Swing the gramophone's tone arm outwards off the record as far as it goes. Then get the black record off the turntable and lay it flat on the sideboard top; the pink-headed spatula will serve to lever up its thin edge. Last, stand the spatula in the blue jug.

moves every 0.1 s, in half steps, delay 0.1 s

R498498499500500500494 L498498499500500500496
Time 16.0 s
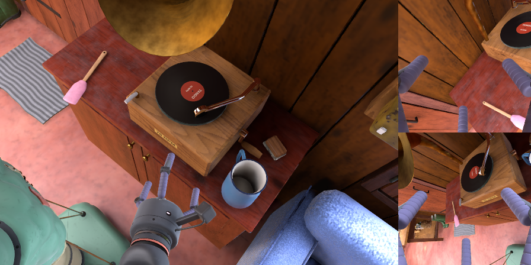C564 R498657301519542589587535465102e447555231 L410649426585537537536510407102e331558356

R501500506500498497500 L498504499499500502500
R505506516498494496483 L500518500498500506492
R514516538497488490500 L502544501495502516500
R523530563495482484471 L504576505492504527486
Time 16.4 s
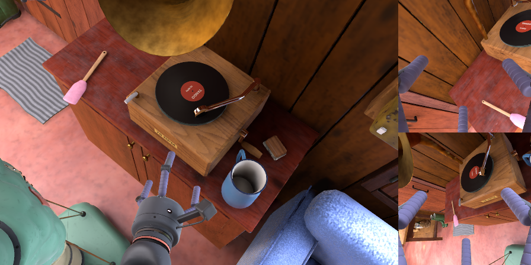C564 R499658304517543589589532468098e449556232 L411652426584540536535510407097e331559357

R532542587494474478500 L504604508488504536500
R539550605493470472477 L504622511486504542495
R541554614492466471500 L503630510485504544500
R542554617493466470482 L504632508485506546495
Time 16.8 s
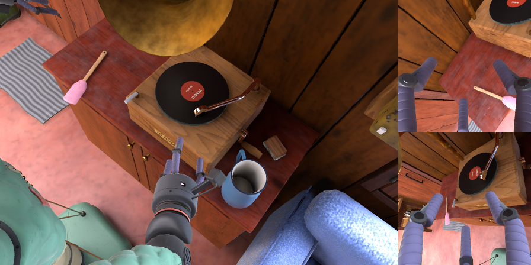C564 R505666320508544589597519482061e464564238 L412671428574560530531510405083e336564367

R542554617493466470500 L502634507485506546500
R540556616493466470482 L501632508485506546497
R537548601493470472500 L501614508487504540500
R528536579494476478500 L501588508490502533500
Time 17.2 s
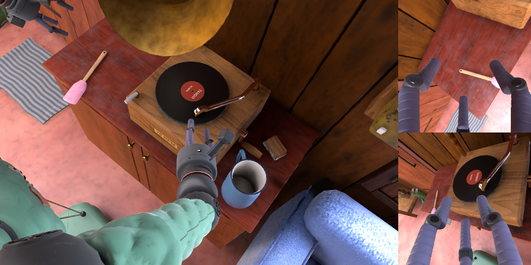C564 R512676339498548588600502501035e477574250 L412693429558579521525508403075e344572380

R521524556496484482500 L502562504495502524500
R516518542498488486500 L499548502496502519500
R514516538497488488500 L498544499495502516500
R514518538497488490487 L500546500495502516496
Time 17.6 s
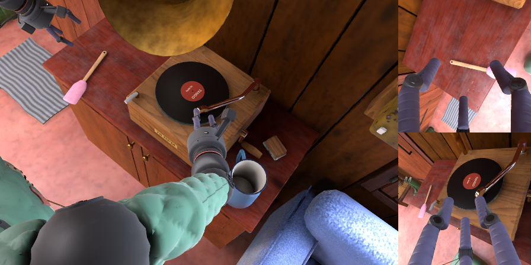C564 R515680347495550587599493510035e482579257 L413703430547586517522507403075e349577386

R515518539497488490500 L502546501495500516500
R513516535497490490500 L502542501495500514500
R513514532497490490500 L500538500495500514500
R510512530497490490500 L497536500496502512500
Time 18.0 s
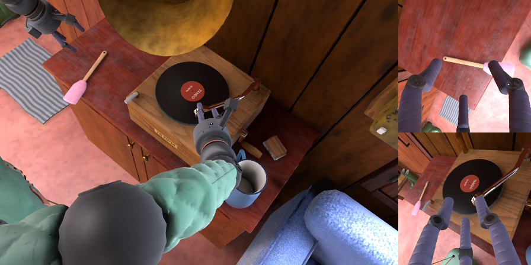C564 R518683354492552585598488517028e485583262 L413711431540591514521506402071e353581391

R510514533497490490500 L497536500498502513500
R513514532497490490500 L497538500496502515500
R514518538498490489486 L499544504495502516495
R521528559496482485500 L500570510492502524500
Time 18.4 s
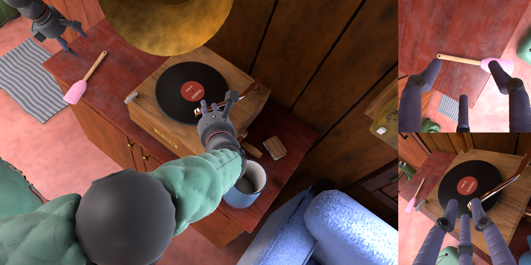C564 R520686360489554584596483523015e487587267 L413717431533594512519505402071e357586393

R527542583494474478485 L501602516490502530500
R530560603493468472500 L501626521489504537500
R525572609493466470500 L502636527489504537500
R512578600493468470500 L503630530492504534500
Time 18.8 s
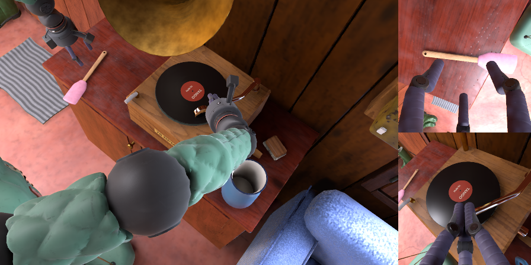C564 R525695375483558579588472539002e492599279 L414736434515599504516502401066e367603400

R503574585493470472500 L501616528491502528500
R496560562494478478500 L500590523494502521500
R494544541496484485500 L501560516498502513500
R494524521 L501532508
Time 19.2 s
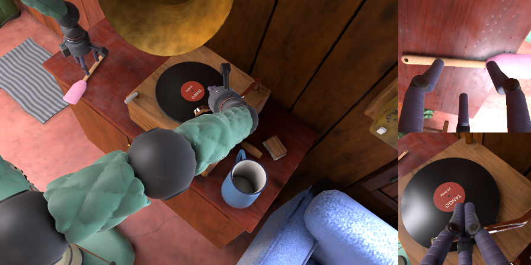C564 R526706387480564575577463552002e493611291 L414753439501600500515500401066e375621403

R497510508499496494500 L500512503500500503500
hold
R497498498
hold
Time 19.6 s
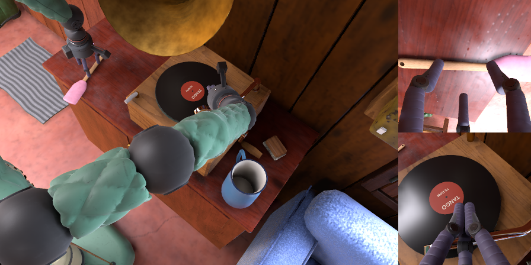C564 R525708389480564574575461554002e493613292 L414755439500600500515500401066e376624403

hold
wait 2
R498494496 L498494496
R498492496 L498492496
hold
